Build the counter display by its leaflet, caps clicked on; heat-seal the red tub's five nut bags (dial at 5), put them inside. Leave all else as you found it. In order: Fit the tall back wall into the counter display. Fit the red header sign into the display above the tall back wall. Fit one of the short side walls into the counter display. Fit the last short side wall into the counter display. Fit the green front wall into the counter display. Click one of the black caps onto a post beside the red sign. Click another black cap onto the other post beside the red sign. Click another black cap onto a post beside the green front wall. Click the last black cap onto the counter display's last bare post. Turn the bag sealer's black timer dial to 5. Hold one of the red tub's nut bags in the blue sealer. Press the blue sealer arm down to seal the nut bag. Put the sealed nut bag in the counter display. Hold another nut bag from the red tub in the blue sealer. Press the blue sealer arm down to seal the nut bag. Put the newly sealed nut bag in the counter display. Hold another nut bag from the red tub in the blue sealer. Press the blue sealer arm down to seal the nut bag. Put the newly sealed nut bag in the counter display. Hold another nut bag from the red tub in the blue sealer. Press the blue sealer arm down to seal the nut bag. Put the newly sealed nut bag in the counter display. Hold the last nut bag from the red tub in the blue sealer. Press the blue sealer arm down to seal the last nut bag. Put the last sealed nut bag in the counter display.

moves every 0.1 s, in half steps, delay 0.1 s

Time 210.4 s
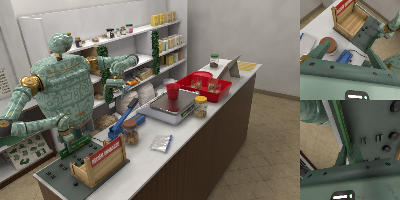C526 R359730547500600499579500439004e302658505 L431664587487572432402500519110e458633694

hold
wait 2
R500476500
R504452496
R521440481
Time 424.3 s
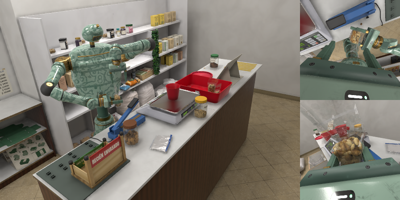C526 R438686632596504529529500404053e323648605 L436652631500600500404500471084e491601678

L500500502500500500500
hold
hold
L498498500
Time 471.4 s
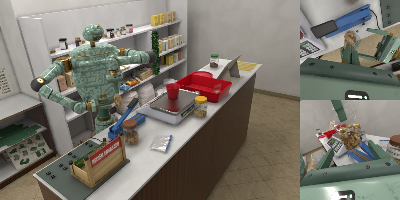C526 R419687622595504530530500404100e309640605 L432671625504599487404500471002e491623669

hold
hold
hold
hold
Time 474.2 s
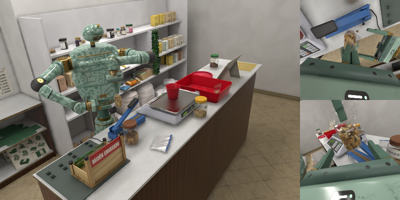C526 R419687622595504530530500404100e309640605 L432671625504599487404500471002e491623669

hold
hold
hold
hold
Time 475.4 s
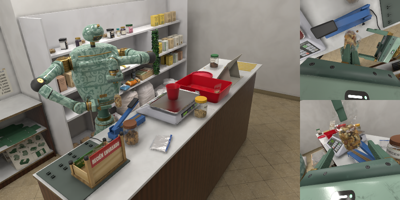C526 R419687622595504530530500404100e309640605 L432671625504599487404500471002e491623669

hold
hold
hold
hold
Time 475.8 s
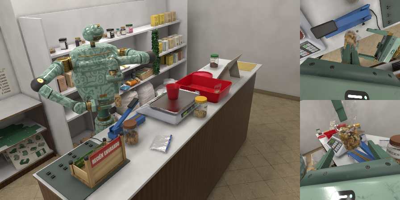C526 R419687622595504530530500404100e309640605 L432671625504599487404500471002e491623669

hold
hold
hold
hold
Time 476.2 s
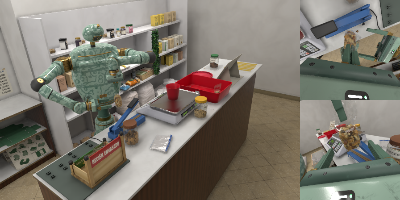C526 R419687622595504530530500404100e309640605 L432671625504599487404500471002e491623669

hold
hold
hold
hold
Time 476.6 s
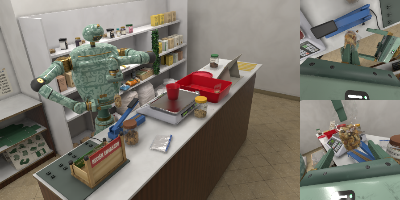C526 R419687622595504530530500404100e309640605 L432671625504599487404500471002e491623669

hold
hold
hold
hold
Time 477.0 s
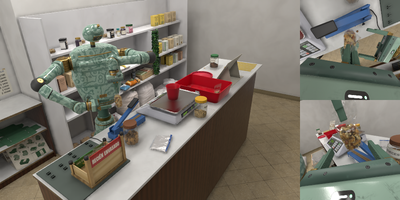C526 R419687622595504530530500404100e309640605 L432671625504599487404500471002e491623669

hold
hold
hold
hold
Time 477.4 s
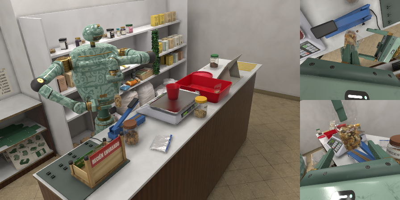C526 R419687622595504530530500404100e309640605 L432671625504599487404500471002e491623669

hold
hold
hold
hold
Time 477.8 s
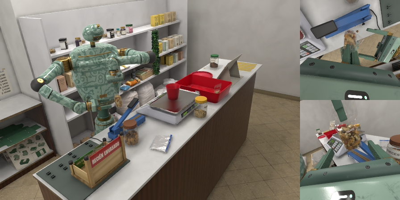C526 R419687622595504530530500404100e309640605 L432671625504599487404500471002e491623669

hold
hold
hold
hold
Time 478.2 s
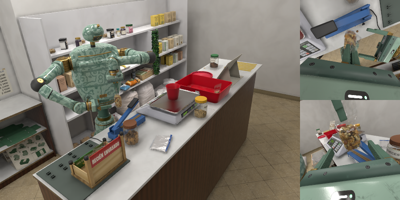C526 R419687622595504530530500404100e309640605 L432671625504599487404500471002e491623669

hold
hold
hold
hold
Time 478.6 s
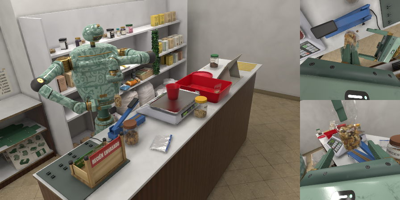C526 R419687622595504530530500404100e309640605 L432671625504599487404500471002e491623669

hold
hold
hold
hold
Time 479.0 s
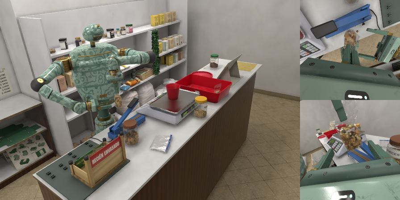C526 R419687622595504530530500404100e309640605 L432671625504599487404500471002e491623669

hold
hold
hold
hold
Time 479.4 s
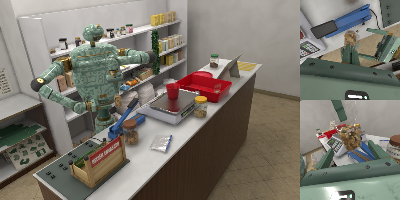C526 R419687622595504530530500404100e309640605 L432671625504599487404500471002e491623669

hold
hold
hold
hold
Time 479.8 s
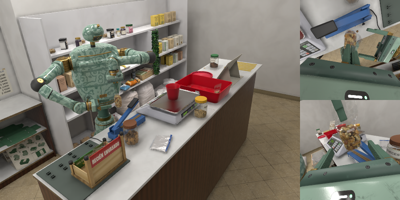C526 R419687622595504530530500404100e309640605 L432671625504599487404500471002e491623669

hold
hold
hold
hold
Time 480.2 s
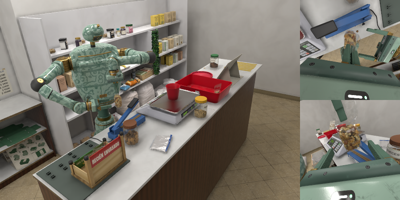C526 R419687622595504530530500404100e309640605 L432671625504599487404500471002e491623669

hold
hold
hold
hold
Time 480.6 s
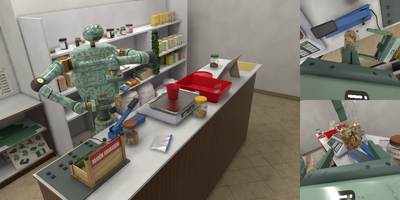C526 R419687622595504530530500404100e309640605 L432671625504599487404500471002e491623669

hold
hold
hold
hold
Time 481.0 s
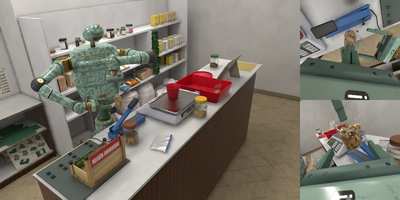C526 R419687622595504530530500404100e309640605 L432671625504599487404500471002e491623669

hold
hold
hold
hold
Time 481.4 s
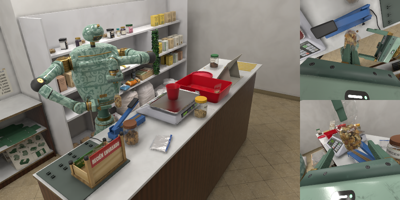C526 R419687622595504530530500404100e309640605 L432671625504599487404500471002e491623669

hold
hold
hold
hold
